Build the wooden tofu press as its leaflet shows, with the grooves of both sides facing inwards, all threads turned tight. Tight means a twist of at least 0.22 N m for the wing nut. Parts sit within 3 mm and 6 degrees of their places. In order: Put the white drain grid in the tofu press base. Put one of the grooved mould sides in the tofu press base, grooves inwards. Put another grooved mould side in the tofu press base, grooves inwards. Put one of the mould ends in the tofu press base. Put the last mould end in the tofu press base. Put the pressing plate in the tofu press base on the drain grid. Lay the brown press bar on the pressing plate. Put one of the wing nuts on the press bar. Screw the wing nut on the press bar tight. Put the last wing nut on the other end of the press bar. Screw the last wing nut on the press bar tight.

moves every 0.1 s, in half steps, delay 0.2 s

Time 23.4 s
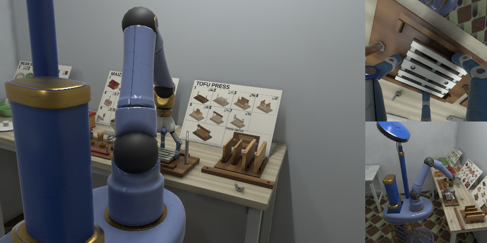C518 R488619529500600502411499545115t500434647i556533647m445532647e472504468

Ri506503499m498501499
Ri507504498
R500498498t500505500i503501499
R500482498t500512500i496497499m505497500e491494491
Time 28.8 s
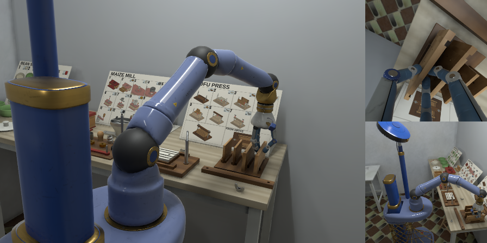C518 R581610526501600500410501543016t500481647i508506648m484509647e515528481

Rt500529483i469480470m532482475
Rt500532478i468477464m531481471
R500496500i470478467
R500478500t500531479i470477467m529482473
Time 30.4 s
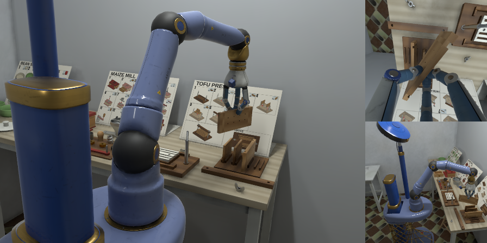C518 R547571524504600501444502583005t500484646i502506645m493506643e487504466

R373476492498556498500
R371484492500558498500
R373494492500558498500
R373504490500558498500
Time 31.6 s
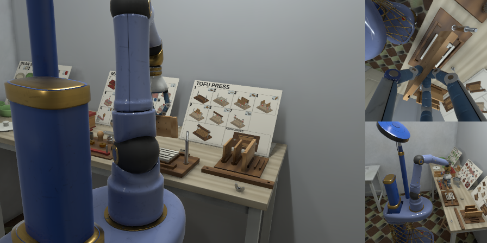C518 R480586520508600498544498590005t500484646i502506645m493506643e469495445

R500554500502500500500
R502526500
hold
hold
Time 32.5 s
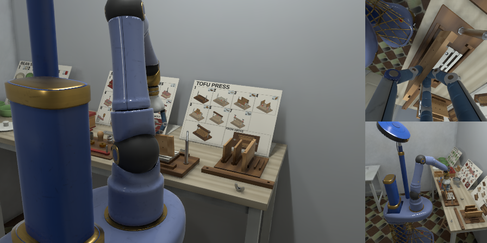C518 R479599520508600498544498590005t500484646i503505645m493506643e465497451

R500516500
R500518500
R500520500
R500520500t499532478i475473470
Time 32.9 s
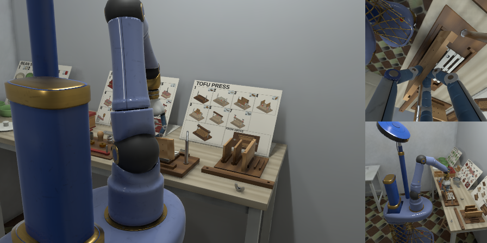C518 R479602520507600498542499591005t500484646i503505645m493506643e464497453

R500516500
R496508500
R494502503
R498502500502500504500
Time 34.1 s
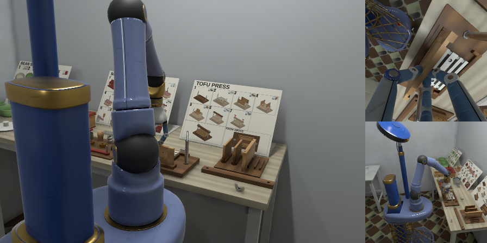C518 R480608519501600501542499591005t500484645i503505645m493506643e466498454

R500500500500500500500t499532477
Rt499526484i478479478m523486481
Rt500509496i493492495m508495495
R500498500t500499500i501500500m499500500
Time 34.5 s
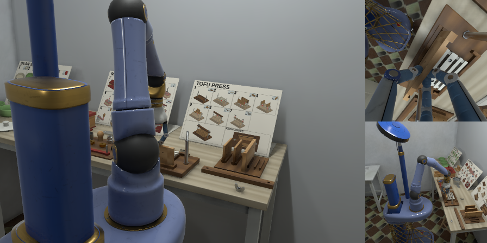C518 R480608519500600501542499591005t500484646i503506645m493506643e466498454

Rt500499500i501500500
Rt500499500i501501500m499501500
Rt500499499i501500499m499501499
Rt500495499i507503499m495503500
Rt500487500i520508500m488506502
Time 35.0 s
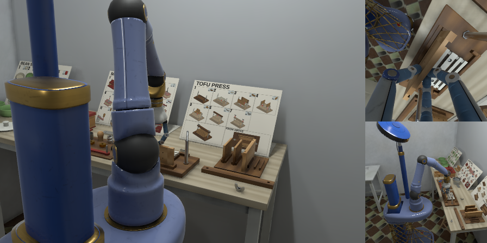C518 R480608519500600501542499591011t500481646i505507646m491507643e466498454

Ri521509501m487506503
Rt500494501i514505502
Rt500501501i505502501m494502502
R500496500t500502500i501500500m496502501
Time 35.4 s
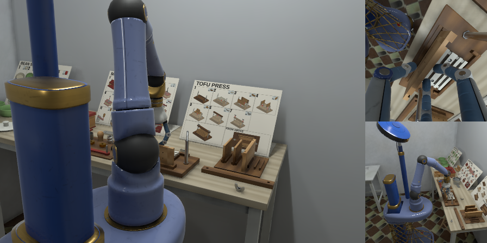C518 R480608519500600501542499591041t500469646i524515646m479513646e466498454

R502478500
R506456499500502500500
R522430502500510500500i501500500
R543416506500520500500
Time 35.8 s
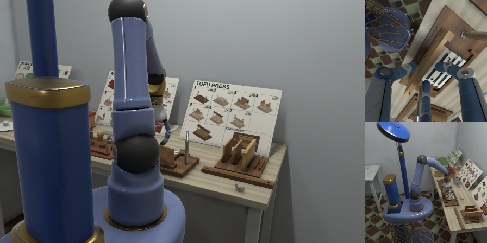C518 R480603519500600502543498590042t500471646i525515646m475515647e467497451

R571416510498534500500
R595428511498548500500
R614446516498556500500
R624464515500560500500
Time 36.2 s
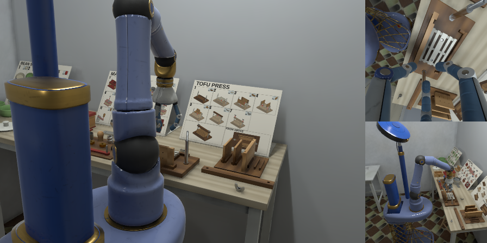C518 R494586521500600501562499578043t500471646i526515646m475515647e471495448

R630480516500562498500
R630490516500564498500e515528571
R630502516500562498500e521536580
R630510514500562498500
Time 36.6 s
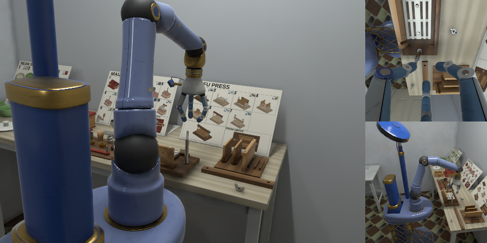C518 R520581524500600501590500544043t500471646i526515646m475515647e475499459

R632518514500562498500
R630526514502562498500
R626538515502562498500
R620548513502558498500
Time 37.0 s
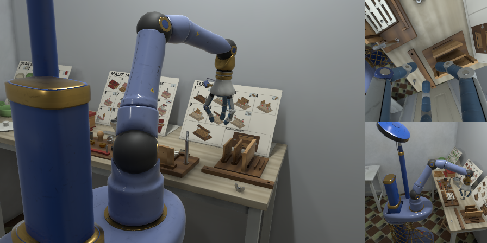C518 R547584527500600500600500500043t500471646i526515646m475515647e485510476

R608560512502552498500
R589568510502544498500
R557564507502528498500
R528550503502514498500
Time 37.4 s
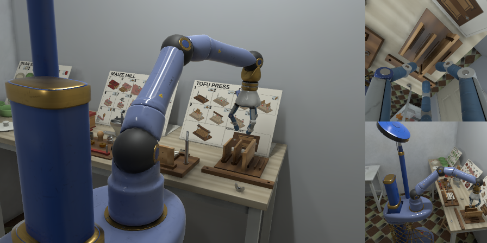C518 R569595529500600500593499463043t500471646i526515646m475515647e501524486

R510528501
hold
hold
hold
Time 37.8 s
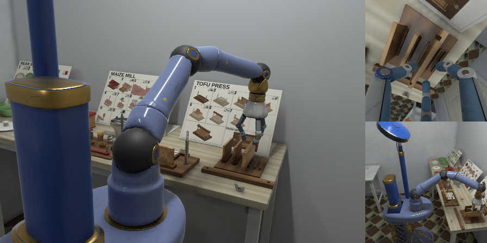C518 R573602529501600500590499457043t500471646i526515646m475515647e504528488

R500518502t500504500i496498500m504497500
R500536502
R500542502t500504500m504497500
R500534500t500504500i496498500m504498500
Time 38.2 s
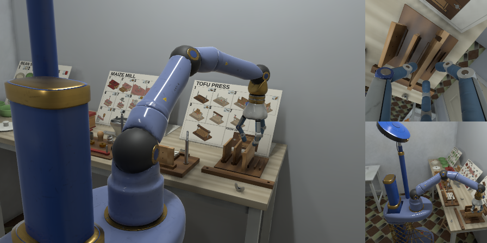C518 R573606530501600500590499457037t500474646i523513646m477513647e504529489

R500520498t500504500
Rt500501500i499500500m501499500e497508506
R500500500t500508497i490494496m511493495
Rt500501500i499499500m501499500
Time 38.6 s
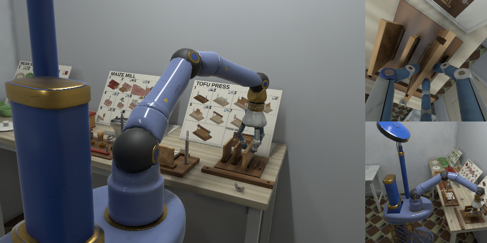C518 R573611530501600500590499457030t500478646i520512646m480511647e504531490

Rt500505498i494496497m507497497
Rt500513494i484490491m516491491
Rt500525486i470483478m530483477
Rt500528482i471482475m529482474
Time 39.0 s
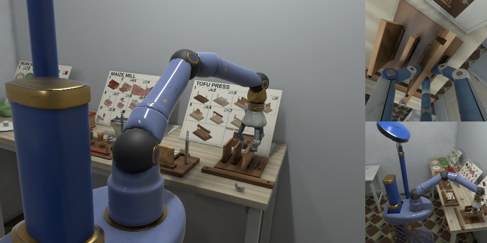C518 R573611530501600500590499457013t500483644i512507643m489507643e503532490

R500496500t500529481i476483478m522483480
R500478500t500528482m525483477
R500456500
R494426501500496500500t500527483
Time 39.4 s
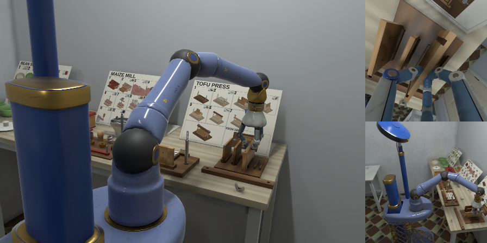C518 R573609530501600500590499457006t500485644i505507640m495507641e503531490

R484404503500492500500
R464396505498482500500
R445404509498470500500
R419424514498456498500
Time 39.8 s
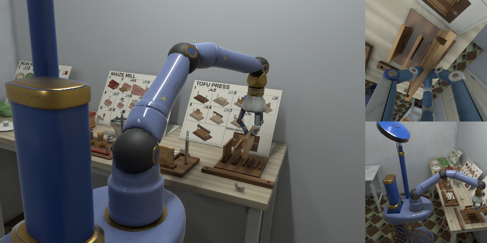C518 R570591530502600500593498463006t500485644i505507641m495507641e501524486

R397444518498446498500
R383466519498438498500
R379484519496436498500e427458471
R375502520496434498500e431466472
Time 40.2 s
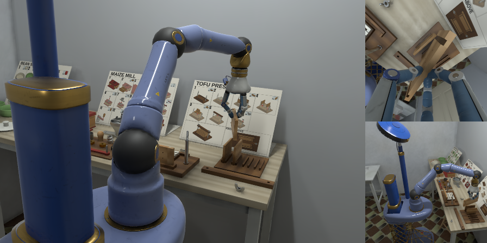C518 R550579534504600500600496499006t500485644i505507641m495507641e487513479

R373514520494434501500
R377524517494434501500
R381530517496436498500
R381538519496438498500
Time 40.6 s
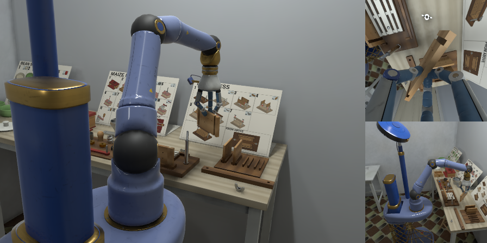C518 R525582538505600499589496546006t500485644i505507641m495507641e475507473

R385544517494438501500
R395548516494444501500
R409550514496452500500
R435544510498466500500
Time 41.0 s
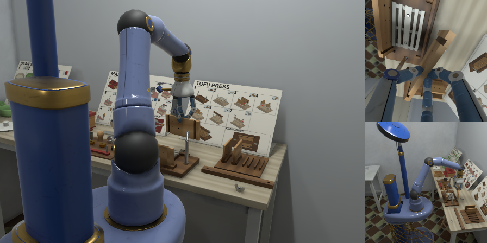C518 R501591542507600498561497579006t500485644i505507641m495507641e467506471

R460534506500478500500
R484518501500490502500
hold
R500500500
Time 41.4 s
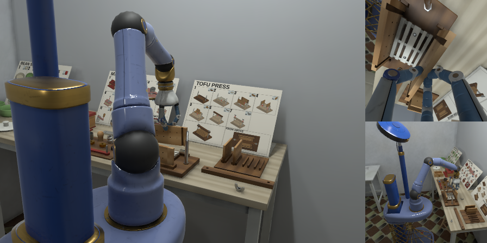C518 R491598543508600498545498589006t500485644i505507641m495507641e464507472

R500498498500500500500
R500500498
R500504498500502498500
R500512496
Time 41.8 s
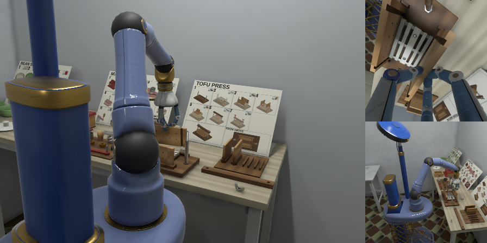C518 R491598543508600498545498589006t500485644i505507641m495507641e464507472

R500514498498502498500
R502516498
R500518500e491508509
R500520500
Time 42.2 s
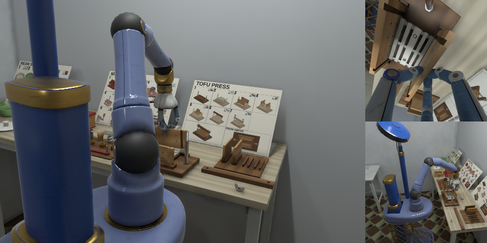C518 R491601543509600497546498589006t500485644i505507641m495507641e464508473

R500518500
R502516500
R498508500
R494502503502500500500
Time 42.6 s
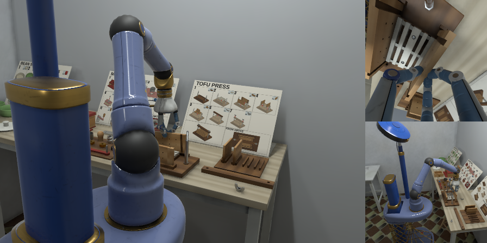C518 R491605543509600497546498589006t500485644i505507641m495507641e462509475

R496502502502500504500
R502504498505500506500
R506506497505500508500
R506506495505500508500
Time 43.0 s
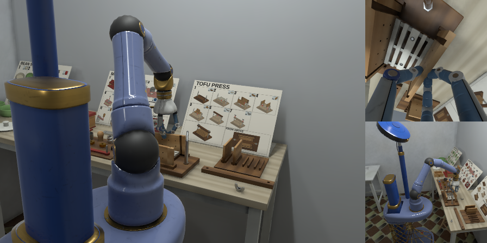C518 R491606543507600499546498589006t500485644i505507641m495507641e463509474

R506506497503500508500
R506506497
R504502500500500502500
hold
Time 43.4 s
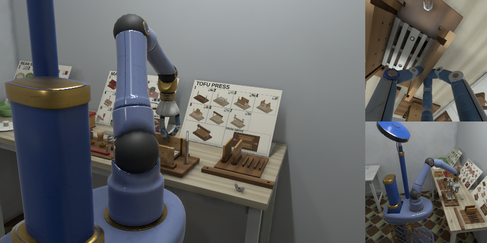C518 R492608543502600501546498589006t500485644i505507641m495507641e465508474

hold
R500500498
Rt500521488i481486485m519486484
Rt500507497i493495496m507495496
Rt500499500i501500500m499500500
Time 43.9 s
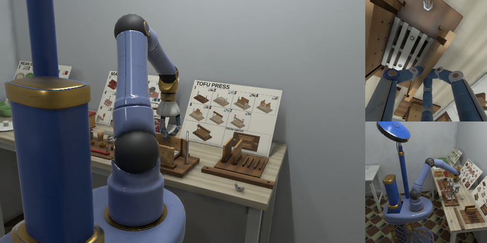C518 R492608543502600501546498589006t500485644i505507641m495507641e466508474

R500500500t500499500
Rt500499500i501501500m499501500
Rt500499500i501501500m499501500
Rt500494500i506503501m493503501
Rt500489501i512505503m487505503
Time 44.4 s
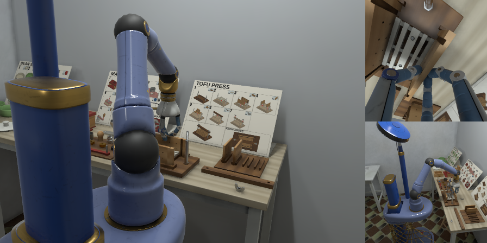C518 R492608543502600501546498589011t500482645i508508642m493508642e466508474

Ri513505504m486505504
R500498500t500496501i511503503m489503503
Rt500499501i507502502m493502502
hold
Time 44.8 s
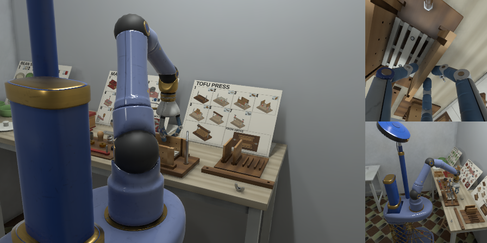C518 R492608543502600501546498589034t500472646i519513645m481513645e466508474

Ri502501501
R502488500t500502500i499499500m502498500
R506470499500502500500t500506498i494496498m507495498
R520454498500514500500t500501500i500500501m499500500
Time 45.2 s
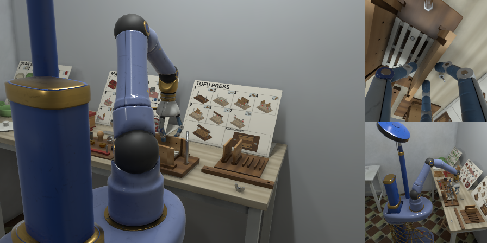C518 R492607543502600501546498589040t500472647i524514646m476514646e466508474

R540446498500530500500m498501501
R570450498500550500500t500497501i503502501
R598464495500570500500
R618480495500584502500m499501500
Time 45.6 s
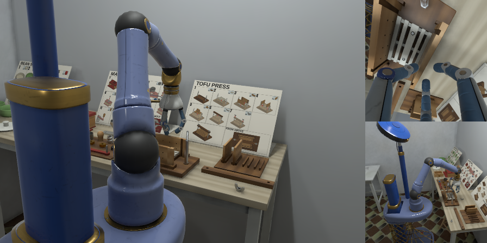C518 R498598542502600501559498581037t500474646i523513647m477513646e468506472

R624494495500590502500
R628506494500590500500e536536547
R626514492500590498500e541544550
R620522493500586498500e549548548
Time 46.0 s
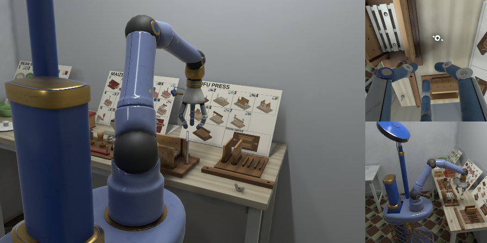C518 R522594541501600500595499532039t500472647i524514647m476514647e476512479

R614528494502580498500e554550543
R592530496502564498500
R564528496502544498500
R534520497502526500500
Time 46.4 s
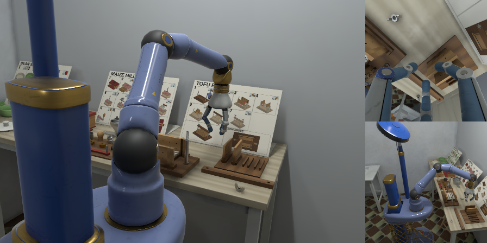C518 R547599539501600500596499472039t500472647i524514647m476514647e487522488

R514510499
hold
hold
hold
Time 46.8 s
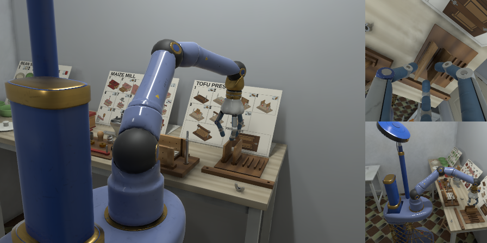C518 R553602539501600500590499457039t500472647i524514647m476514647e490525490

R500516502t500505500i496497500m505497500
R500534502
R500542502t500505500i496497500
R500534500t500505500i496498500m505497500
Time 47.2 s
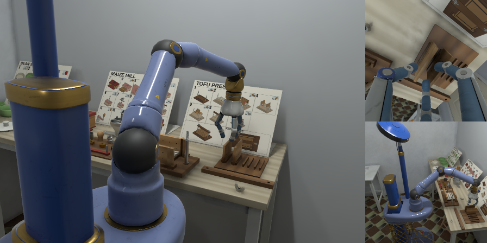C518 R553606539501600500590499457033t500476647i521512647m479512647e490526491

R500520500t500504500i496498500
Rt500508497i490494495m511494495
Rt500501500i498499500m501499500
hold
